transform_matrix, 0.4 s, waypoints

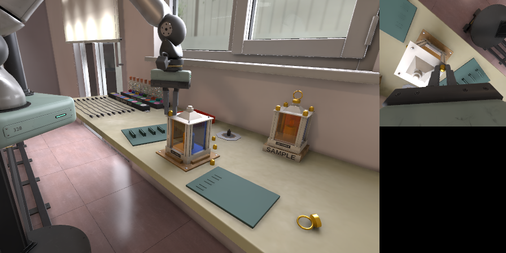R 507 171 888, 0 1 -100, -99 -17 0, 14. Base. Camera 715 -400 1052, -23 91 -33, 96 26 5
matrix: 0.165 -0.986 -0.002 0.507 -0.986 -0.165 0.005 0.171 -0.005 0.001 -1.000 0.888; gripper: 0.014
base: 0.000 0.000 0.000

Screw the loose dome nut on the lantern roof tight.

matrix: -0.662 -0.749 0.002 0.507 -0.749 0.662 0.003 0.171 -0.004 0.001 -1.000 0.888; gripper: 0.000
